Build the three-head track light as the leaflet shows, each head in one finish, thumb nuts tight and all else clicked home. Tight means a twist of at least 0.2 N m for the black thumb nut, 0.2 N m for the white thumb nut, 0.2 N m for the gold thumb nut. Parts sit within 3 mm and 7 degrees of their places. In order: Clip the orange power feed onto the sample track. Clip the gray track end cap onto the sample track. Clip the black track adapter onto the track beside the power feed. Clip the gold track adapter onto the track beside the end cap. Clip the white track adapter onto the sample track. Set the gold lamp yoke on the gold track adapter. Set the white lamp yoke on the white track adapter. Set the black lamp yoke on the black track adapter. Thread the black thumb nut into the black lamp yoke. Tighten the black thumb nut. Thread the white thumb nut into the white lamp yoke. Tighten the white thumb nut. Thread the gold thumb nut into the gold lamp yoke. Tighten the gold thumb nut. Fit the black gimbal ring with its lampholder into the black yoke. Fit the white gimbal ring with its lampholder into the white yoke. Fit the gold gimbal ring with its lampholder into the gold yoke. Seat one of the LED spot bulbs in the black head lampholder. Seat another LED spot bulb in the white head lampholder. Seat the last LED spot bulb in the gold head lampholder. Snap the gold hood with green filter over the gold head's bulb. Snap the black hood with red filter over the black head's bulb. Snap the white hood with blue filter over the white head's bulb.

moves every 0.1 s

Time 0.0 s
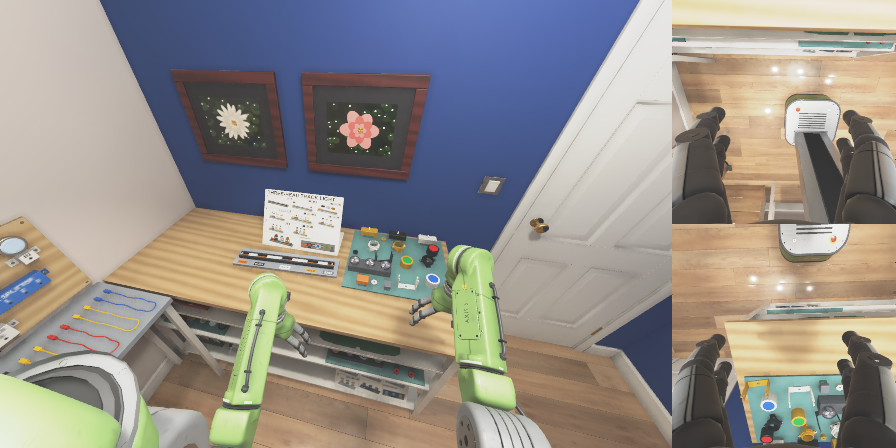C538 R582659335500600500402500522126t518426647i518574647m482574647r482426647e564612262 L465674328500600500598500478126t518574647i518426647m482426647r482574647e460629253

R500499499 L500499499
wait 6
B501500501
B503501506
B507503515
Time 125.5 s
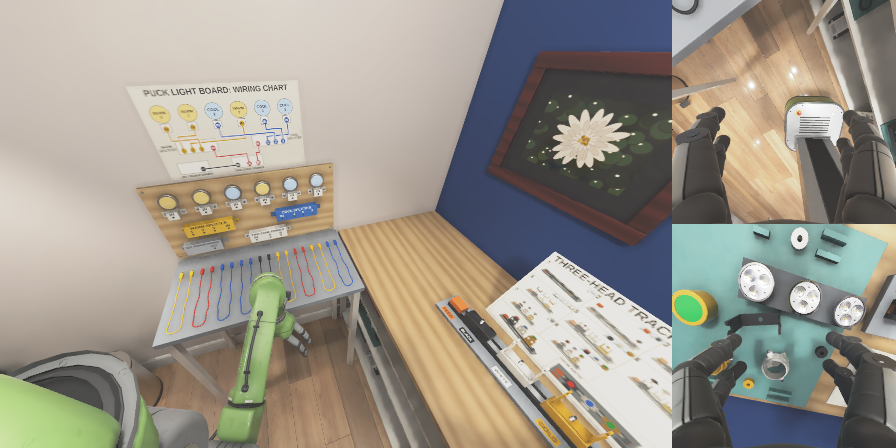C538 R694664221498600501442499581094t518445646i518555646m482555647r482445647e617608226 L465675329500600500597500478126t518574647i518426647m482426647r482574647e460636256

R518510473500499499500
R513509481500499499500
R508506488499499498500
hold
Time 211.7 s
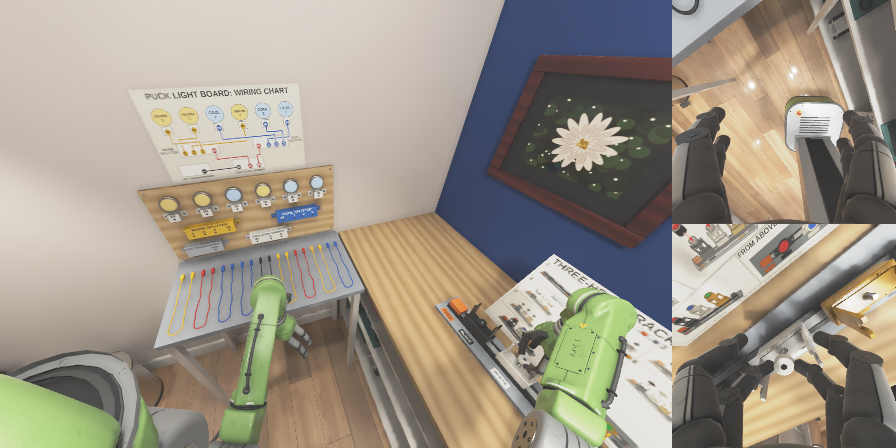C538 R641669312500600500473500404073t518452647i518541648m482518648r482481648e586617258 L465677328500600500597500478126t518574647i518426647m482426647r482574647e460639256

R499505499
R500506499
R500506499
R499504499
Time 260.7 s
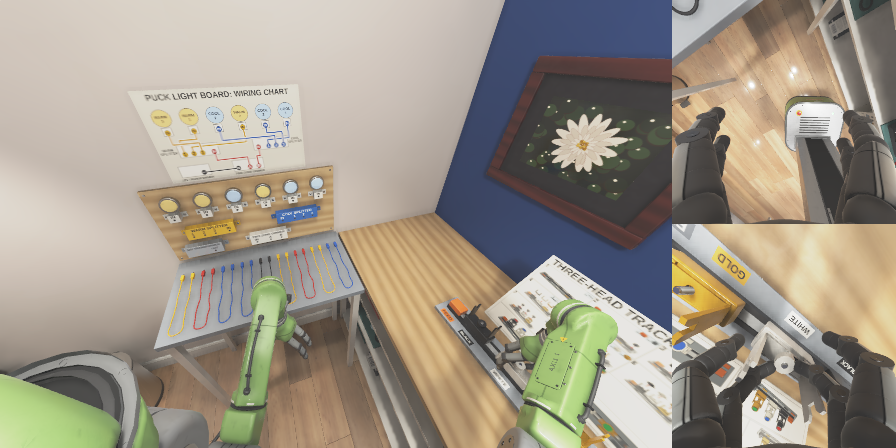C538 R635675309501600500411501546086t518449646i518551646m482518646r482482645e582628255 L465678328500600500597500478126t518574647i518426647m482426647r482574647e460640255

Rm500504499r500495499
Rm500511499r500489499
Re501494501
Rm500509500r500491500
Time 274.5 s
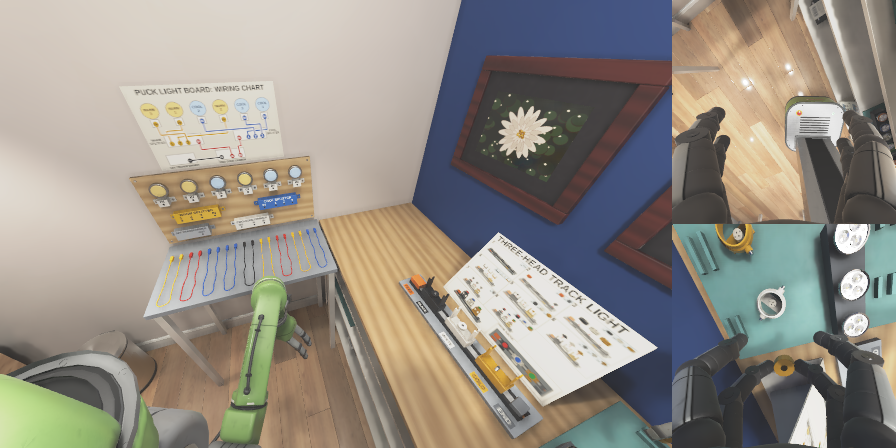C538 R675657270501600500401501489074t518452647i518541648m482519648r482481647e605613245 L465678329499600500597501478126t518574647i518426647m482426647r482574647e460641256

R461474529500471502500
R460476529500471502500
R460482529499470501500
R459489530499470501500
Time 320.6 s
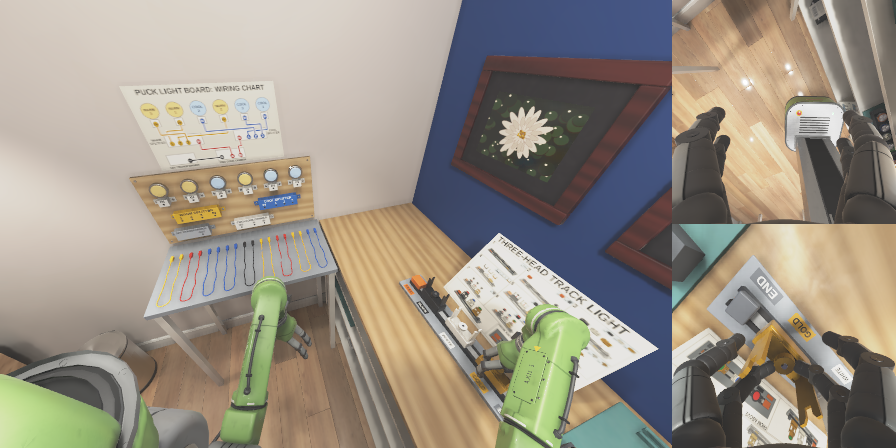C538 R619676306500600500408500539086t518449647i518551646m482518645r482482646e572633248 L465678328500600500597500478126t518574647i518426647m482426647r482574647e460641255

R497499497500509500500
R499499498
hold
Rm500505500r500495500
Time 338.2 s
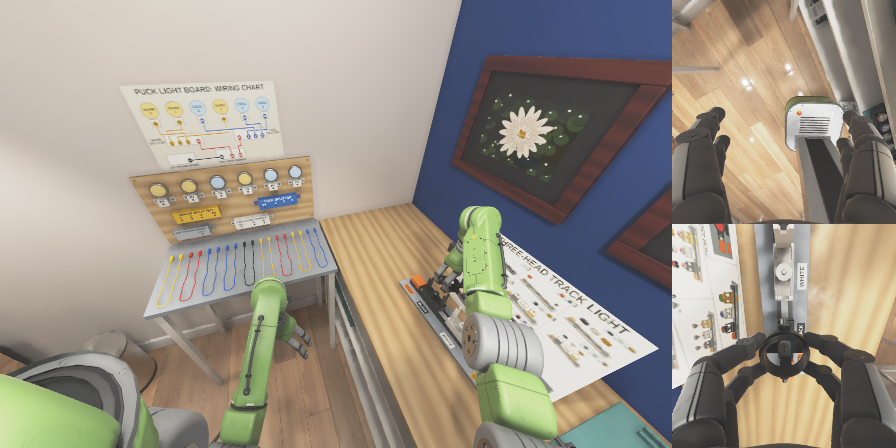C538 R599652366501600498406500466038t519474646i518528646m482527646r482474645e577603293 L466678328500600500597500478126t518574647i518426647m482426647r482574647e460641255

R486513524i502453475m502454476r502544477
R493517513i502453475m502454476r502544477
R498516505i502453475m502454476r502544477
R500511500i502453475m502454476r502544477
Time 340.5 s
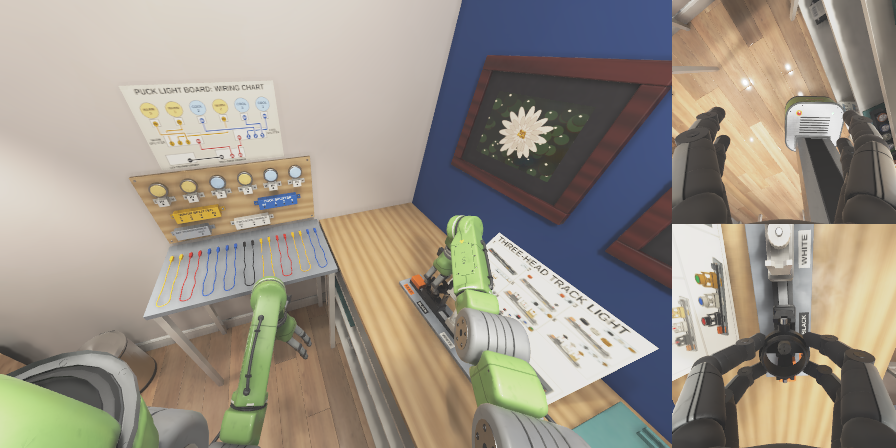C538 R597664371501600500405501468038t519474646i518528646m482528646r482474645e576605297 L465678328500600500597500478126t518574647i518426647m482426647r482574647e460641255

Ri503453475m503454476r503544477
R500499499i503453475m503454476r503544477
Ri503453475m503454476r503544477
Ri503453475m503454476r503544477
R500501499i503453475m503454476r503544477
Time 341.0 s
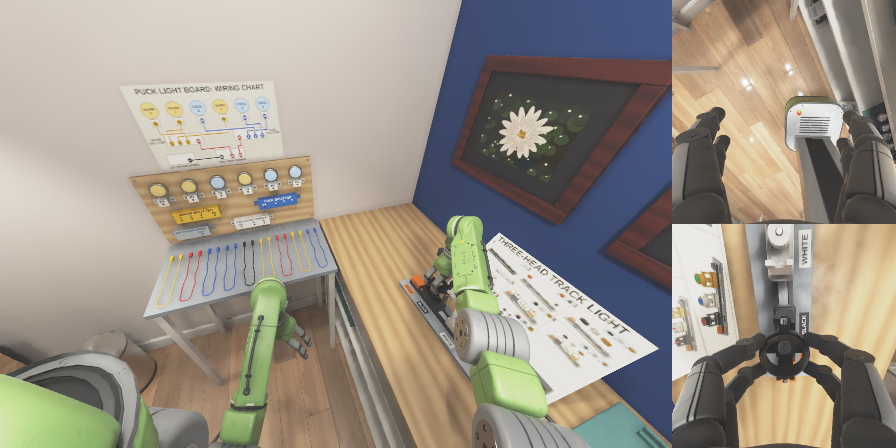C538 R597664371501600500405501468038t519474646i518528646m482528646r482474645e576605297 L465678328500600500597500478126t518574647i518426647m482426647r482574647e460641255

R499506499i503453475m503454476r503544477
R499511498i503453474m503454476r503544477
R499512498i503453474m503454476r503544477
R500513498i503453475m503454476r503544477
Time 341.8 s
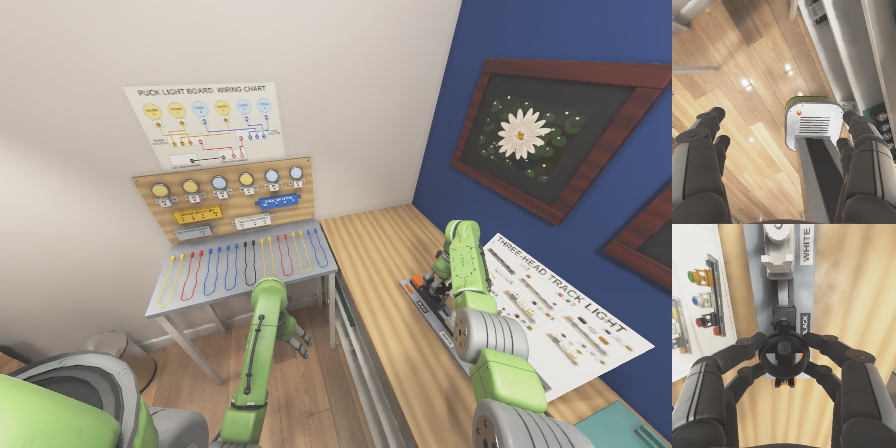C537 R598667373501600501405502467038t520474645i518528645m482527645r482474645e577606300 L466678329500600500597500478126t518574647i518426647m482426647r482574647e461641258

R500508499
R500502498
R500498499
R500497499
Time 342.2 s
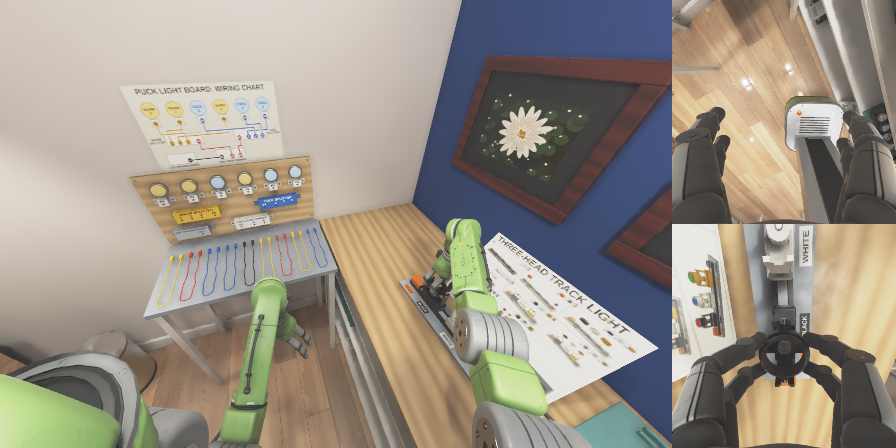C538 R597666371500600500406500467038t520474645i518528645m482527645r482474645e576606297 L466678329500600500597500478126t518574647i518426647m482426647r482574647e460641256

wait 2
R500497499
hold
R500498499t499518494i500474491m500475491r500525491
R500500499t500499500i500499500m500499500r500501500
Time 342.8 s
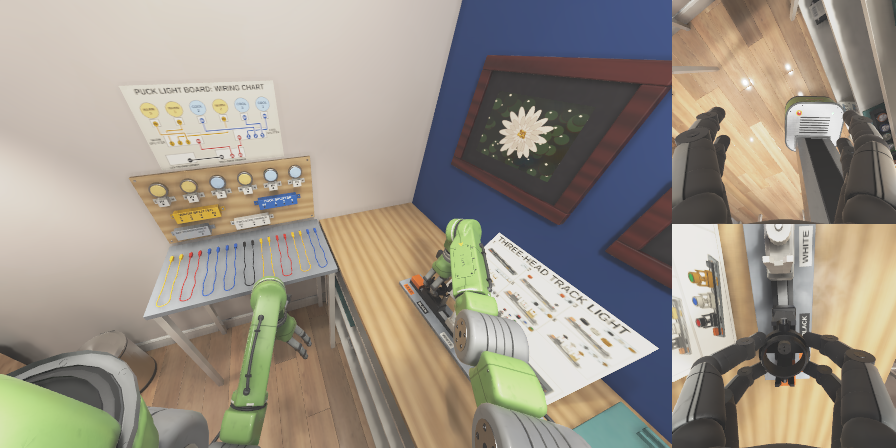C538 R597666371501600500406500467038t520474645i518528646m482528645r482473645e576606297 L465678328500600500597500478126t518574647i518426647m482426647r482574647e460640255

Ri500501500m500501500r500499500
Rt500499500r500499500
Rt500499500i500501500m500501500r500499500
Rt500498500i500501500m500501500r500498500
R500495498t499493500i500506500m500506500r500492500
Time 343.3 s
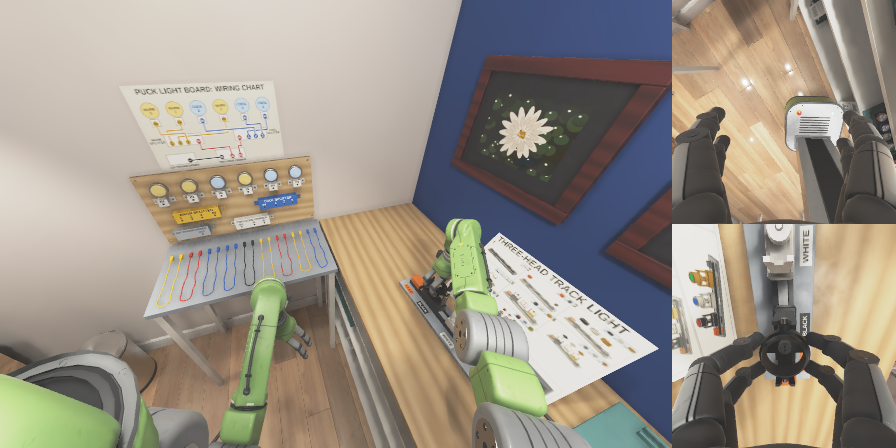C538 R597667371501600500405501468045t520470646i518532646m482531646r482470646e576606297 L466678328500600500597500478126t518574647i518426647m482426647r482574647e460641255

R500484498t499492501i500507501m500507501r500492501
R502474496t499495501i500505501r500495501
R505471491500502500500i500501500m500502500
R511477481500504500500
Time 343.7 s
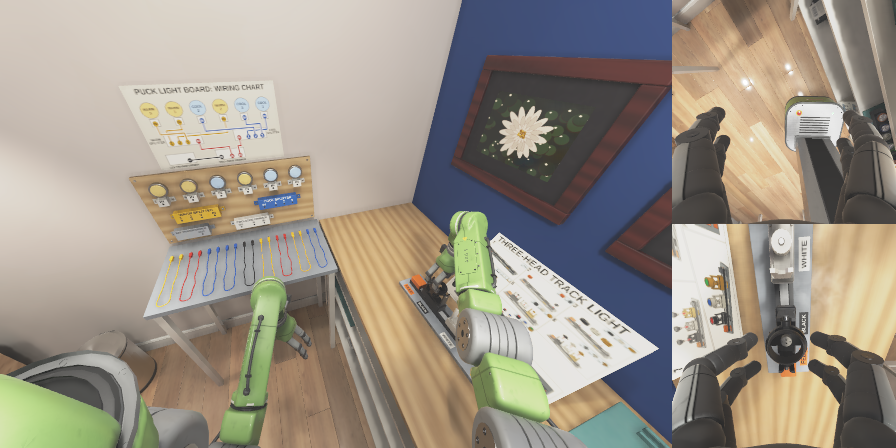C538 R599658370501600500405501469058t519463647i518537647m482537647r482463647e576604296 L466678328500600500597500478126t518574647i518426647m482426647r482574647e460641255

R519485470500506500500
R526493460499507500500
R529496455499508501500
R531498453499509501500
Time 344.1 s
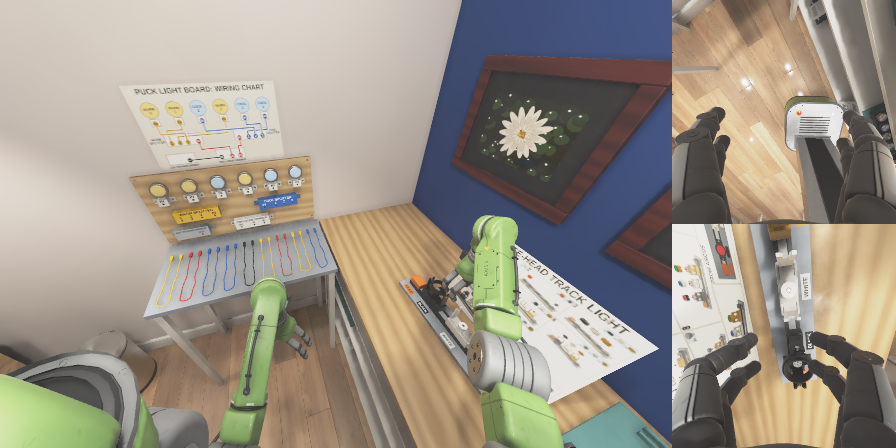C538 R608653356501600501402501478057t519463647i518537646m482537646r482463647e579609285 L465678328500600500597500478126t518574647i518426647m482426647r482574647e460640255

R531498453499510500500
R530499453499510500500
R529499453499510500500
R530498453498511500500
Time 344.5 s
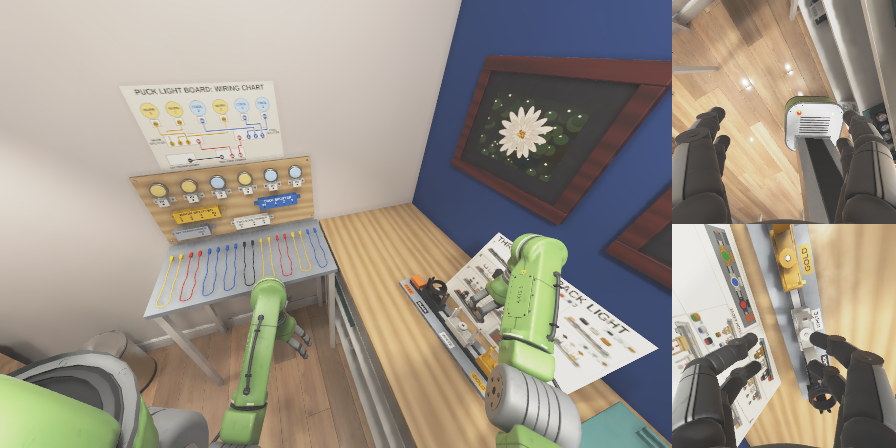C538 R621653337501600501400501492057t519463647i518537646m482537646r482463647e582613272 L465678328500600500597500478126t518574647i518426647m482426647r482574647e460641255

R531498452498511500500
R531498453499511500500
R531498453499512500500
R532498454499512500500
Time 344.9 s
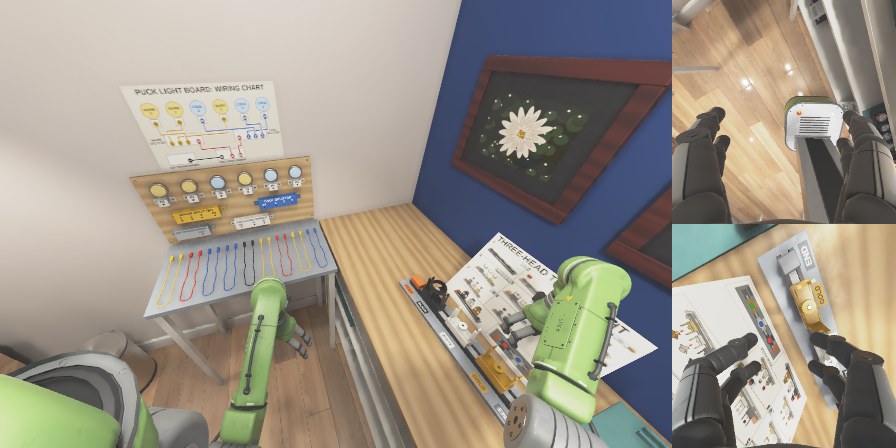C538 R634652317501600501400501509057t519463647i518537646m482537646r482463647e585614262 L465678328500600500597500478126t518574647i518426647m482426647r482574647e460641256

R532498455499512500500
R533498456499512500500
R534499456499512500500
R534502457500511500500
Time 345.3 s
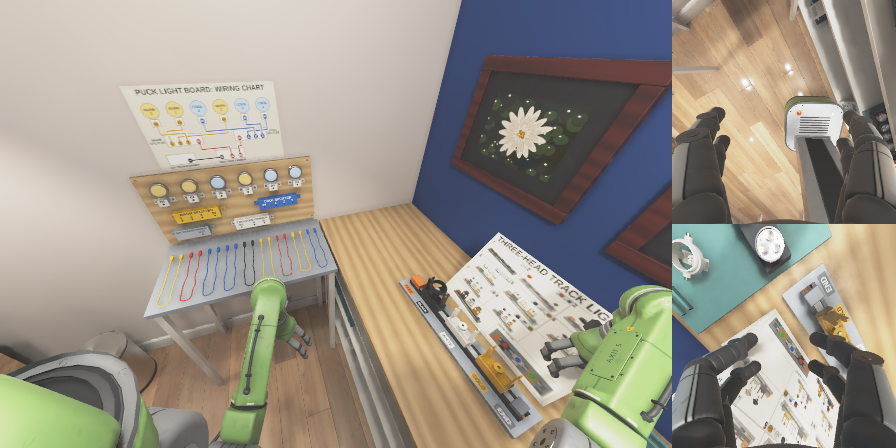C538 R648651299501600500403500526057t519463647i518537646m482537646r482463647e590614254 L465678329500600500597500478126t518574647i518426647m482426647r482574647e460641256

R534507458500511500500
R533514460499511500500
R532520463499511499500
R531525464500510499500
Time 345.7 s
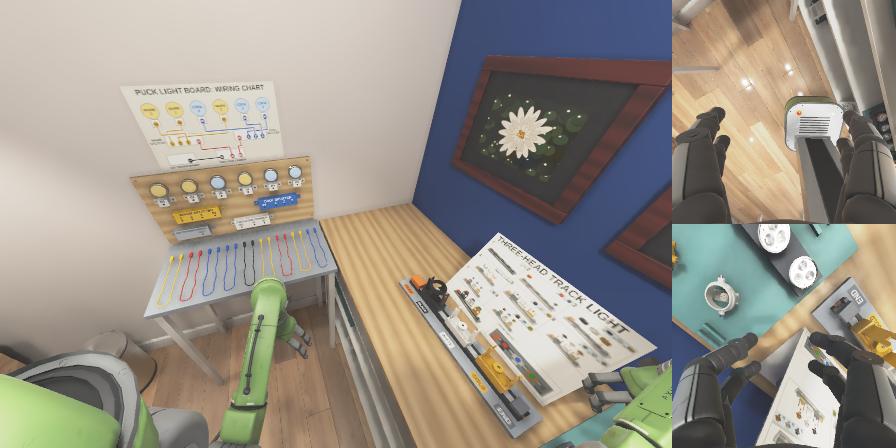C538 R662657282500600500409500541057t519463647i518537646m482537646r482463647e597617249 L465678329500600500597500478126t518574647i518426647m482426647r482574647e460641256

R531527464500510499500
R530526465500509499500
R529526466500508499500
R526524469500507499500
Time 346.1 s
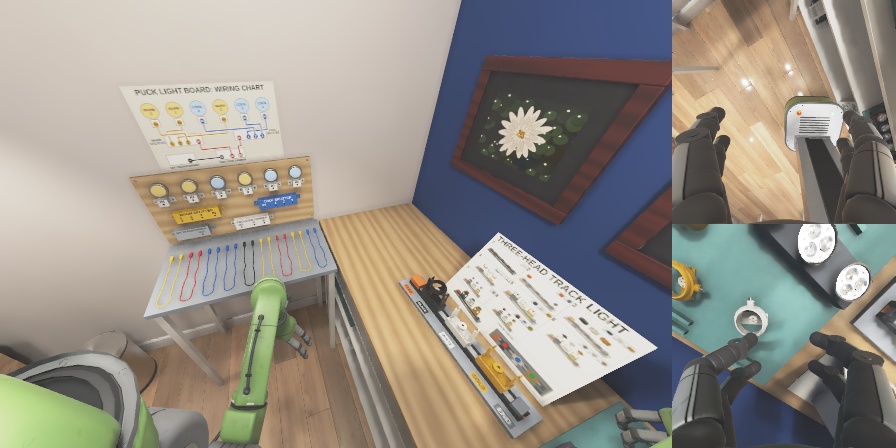C538 R675668268499600500415499553057t519464647i518537646m482537646r482464647e604621244 L465678329500600500597500478126t518574647i518426647m482426647r482574647e460641256

R522521474500506498500
R516517480500504498500
R511514485500503499500
R506509491500502499500
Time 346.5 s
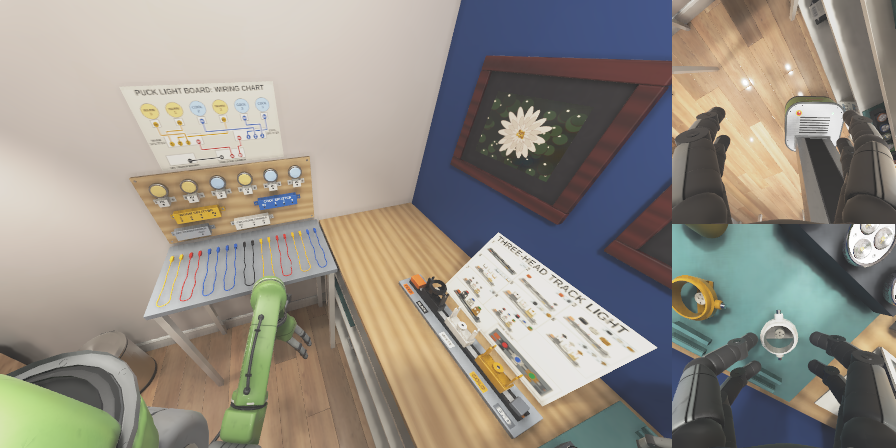C538 R683677259500600500419500558057t519464647i518537646m482537646r482464647e609623241 L465678329500600500597500478126t518574647i518426647m482426647r482574647e460641256

R502503496
hold
hold
hold
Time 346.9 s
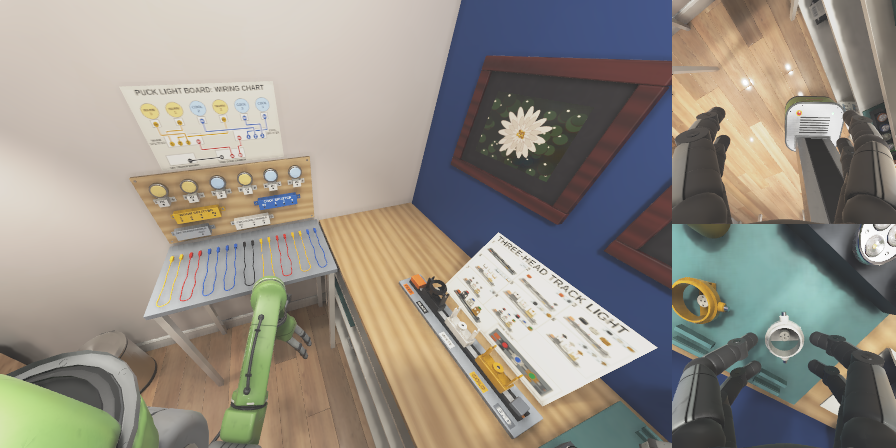C538 R684678258500600500419500559057t519464647i518537646m482537646r482464647e609623241 L465678329500600500597500478126t518574647i518426647m482426647r482574647e460641256

hold
R498499500
hold
hold
hold
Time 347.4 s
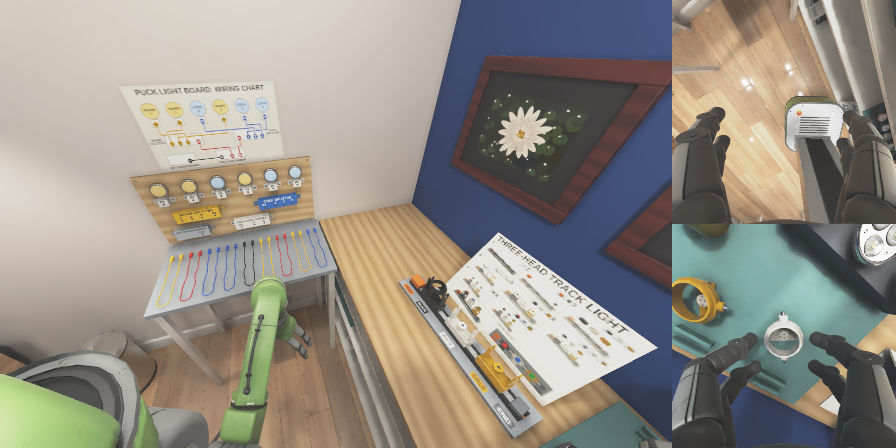C538 R684678258501600500419501559057t519464647i518537646m482537646r482464647e609623241 L465678329500600500597500478126t518574647i518426647m482426647r482574647e460641256

R498505499
R498511499
R499513499500500501500
R499512500
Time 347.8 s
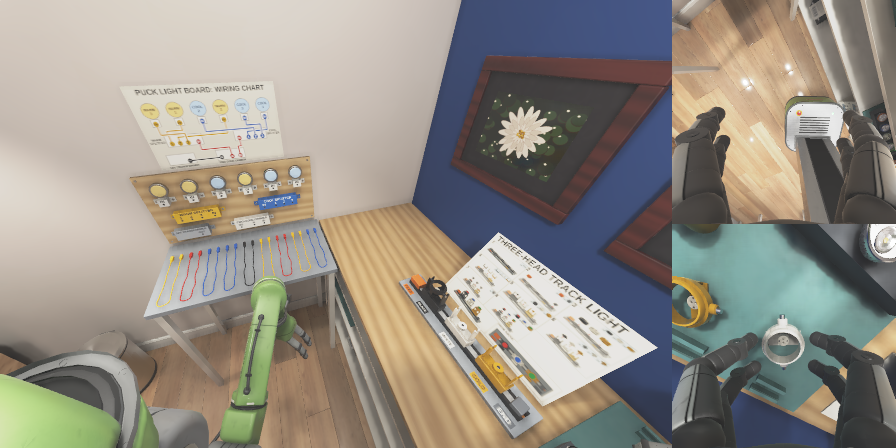C538 R684682258499600500419500559057t519464647i518537646m482537646r482464647e609624241 L465678329500600500597500478126t518574647i518426647m482426647r482574647e460641256

R499512499
R498512499
R499509499
R499506499
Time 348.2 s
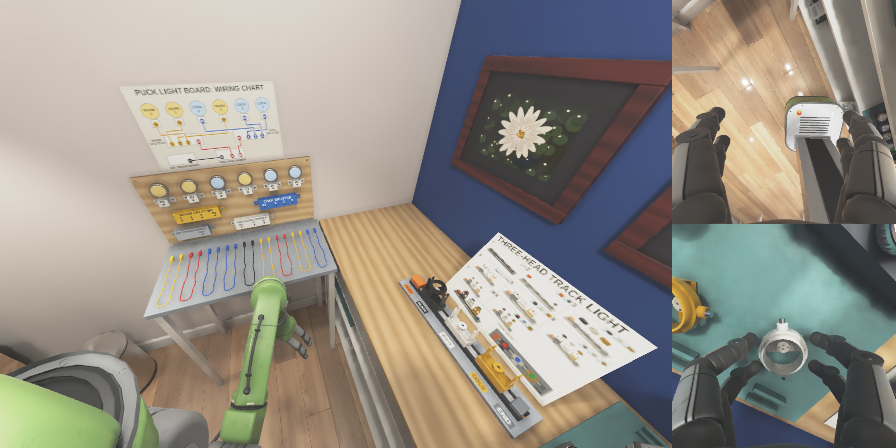C538 R684687258499600500419500559057t519464647i518537646m482537646r482464647e609625241 L465678329500600500597500478126t518574647i518426647m482426647r482574647e460641256

hold
hold
hold
Rt499505500i500495500m500495500r500505500
hold
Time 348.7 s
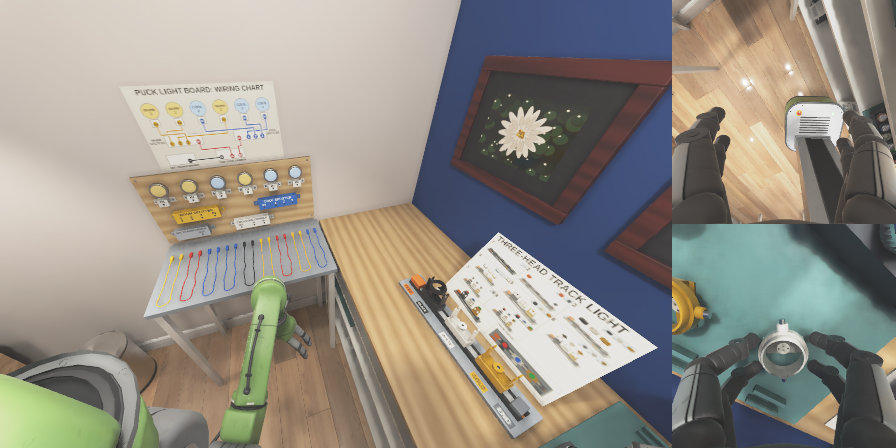C538 R684688258500600500419500559052t518466647i518535646m482535646r482466647e609626241 L465678329500600500597500478126t518574647i518426647m482426647r482574647e460641256

Rt500505500r500505500
Rt500505500i500495500m500496500r500505500
Rt500505500m500496500r500505500
Rt500505500i500495500m500496500r500505500
Rt500506499i500491499m500491499r500509498
Rt500520493i500472491m500472491r500528490
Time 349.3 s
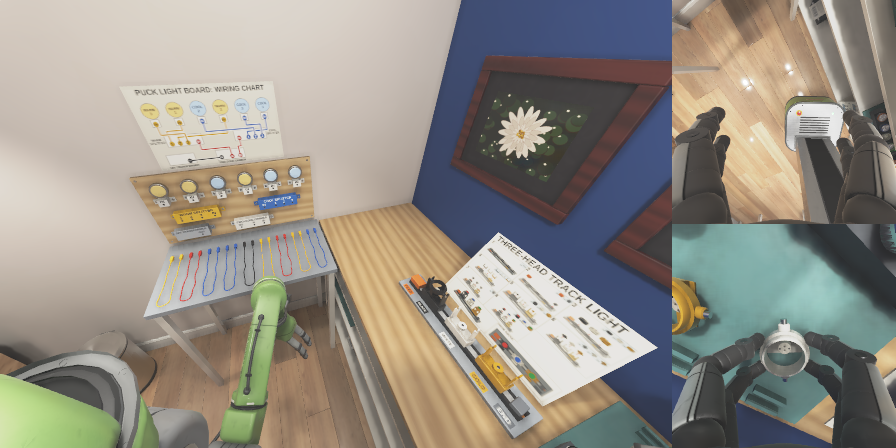C538 R684688258500600500419500559042t518472647i518530647m482531646r482471647e609626241 L465678329500600500597500478126t518574647i518426647m482426647r482574647e460641256

Rt500532486i500457479m500457480r500544478
Rt500534483i500453474m500453475r500547474
Rt499533484i500454475m500454476r500546475
Rt499532485
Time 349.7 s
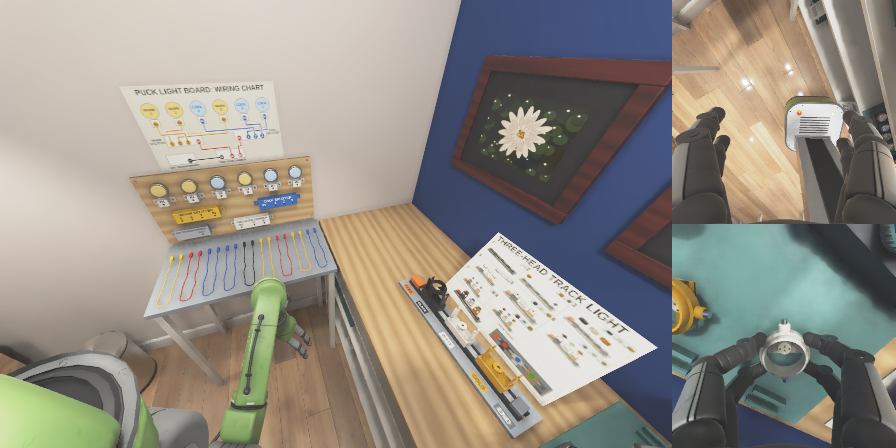C538 R683688258500600500419500559037t520475645i518528646m482528646r482474646e608626241 L465678329500600500597500478126t518574647i518426647m482426647r482574647e460641256

Rr500545476
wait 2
R498489500
R497478502500499500500
R492469508500497500500
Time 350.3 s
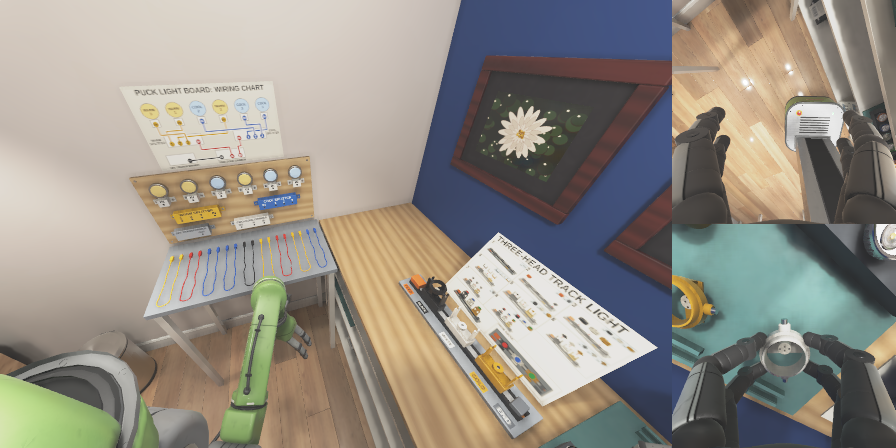C538 R683682259500600500419500558037t520475645i518528646m482528646r482474646e608625241 L465678329500600500597501478126t518574647i518426647m482426647r482574647e460641256

R485467514500494500500
R476466523500491500500
R469468531500489500500
R466469536500489501500
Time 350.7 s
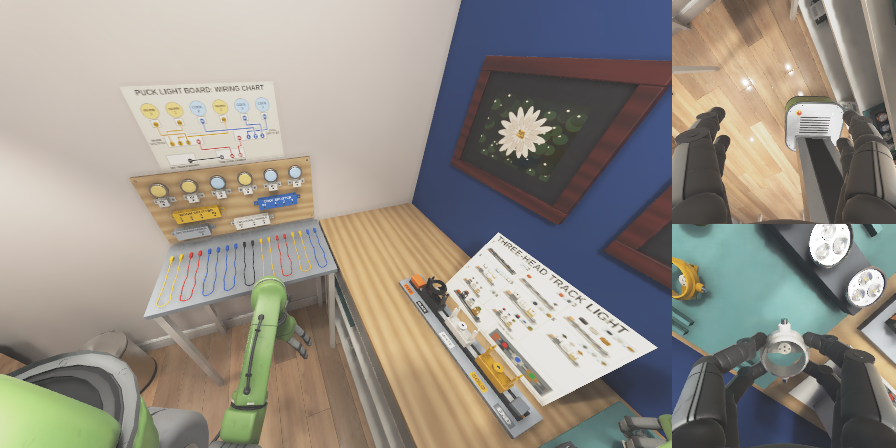C538 R673669270501600500412501547037t520475645i518528646m482528646r482474646e602623244 L465678329499600500597501478126t518574647i518426647m482426647r482574647e460641256

R466469537500488501500
R466469536500487501500
R466470536500486501500
R465472537500485501500
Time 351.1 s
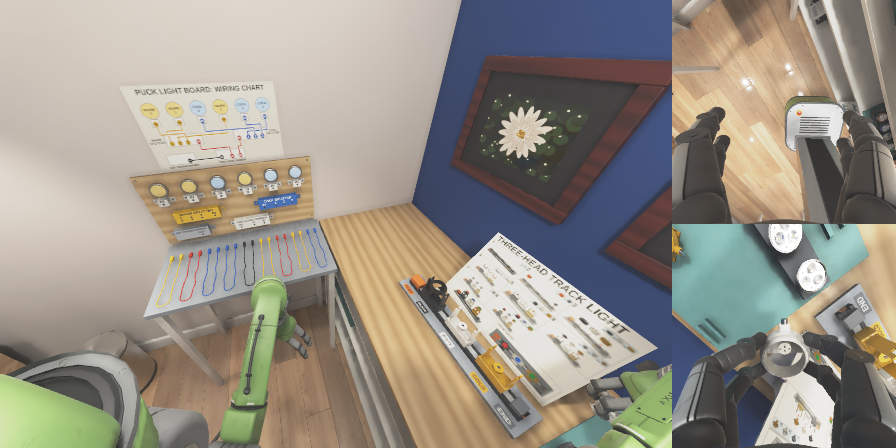C538 R659656285501600500404501529037t520475645i518528646m482528646r482474646e595618249 L465678329499600500597501478126t518574647i518426647m482426647r482574647e460641256

R463476538500485501500
R461484539500485501500
R461491541500485501500
R460497542500485501500
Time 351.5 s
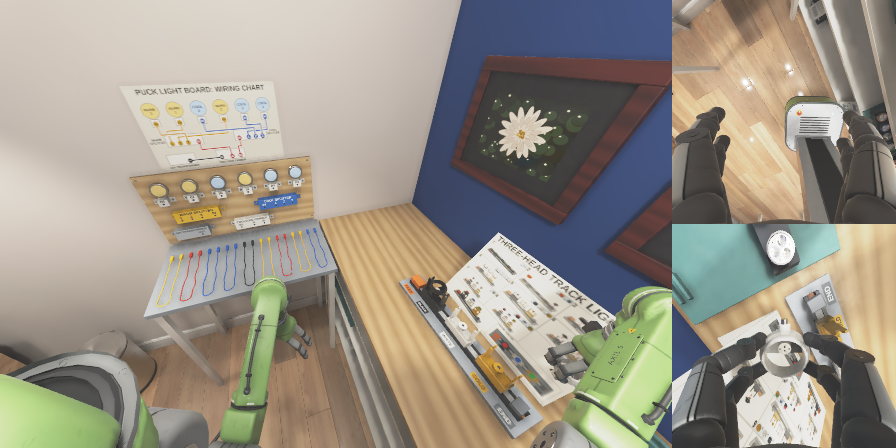C538 R644650302501600500400501508037t520475645i518528646m482528646r482474646e589614255 L466678329500600500597501478126t518574647i518426647m482426647r482574647e460641256

R460499542500485501500
R460500541500485501500
R461500541501486501500
R461500541501487501500
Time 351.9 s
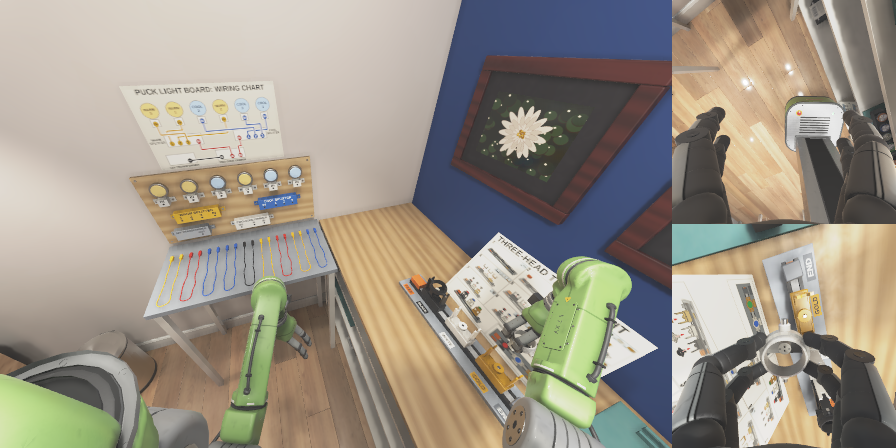C538 R627651320500600500401500487037t520475645i518528646m482528646r482474646e583613262 L465678328500600500597500478126t518574647i518426647m482426647r482574647e460641256

R461500541501488500500t498531486i501454475m501454476r501545476
R462500540501489500500
R464501537501490500500i501454475m501454476r501545476
R472507529501491501500i501454475m501454476r501545477
